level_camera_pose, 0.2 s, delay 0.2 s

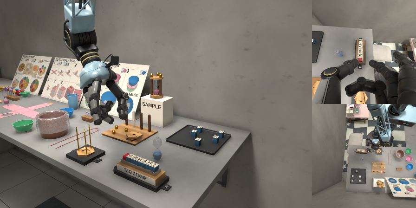R -125 235 674, 42 82 -39, -60 -7 -79, 29, tips 0 -27 176, 30 91 178, 0 25 178, -30 -25 119. Base. Camera 423, 0 29 96, 100 1 0
R469559418542582461440493421029t500500500i500500500m500500500r500500500 B500500500

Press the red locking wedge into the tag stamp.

R466555418542582461439493421028
